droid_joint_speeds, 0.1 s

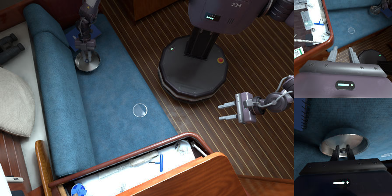R joints 81 97 -148 72 14 28 81, 294 -659 560, 58 9 -81, -17 99 -1, 21. L joints 102 58 -93 108 -54 23 -104, 518 94 889, 17 -65 -74, -97 -26 0, 36. Torso joints 539. Camera 795 -142 1760, -28 -8 -96, -26 97 -1

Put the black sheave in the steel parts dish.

[-0.45, -0.26, 0.03, -0.10, 0.46, -0.19, 0.34, 0.84, 0.00, 0.01, 0.00, 0.01, 0.00, 0.00, 0.00, 0.67, 0.000]
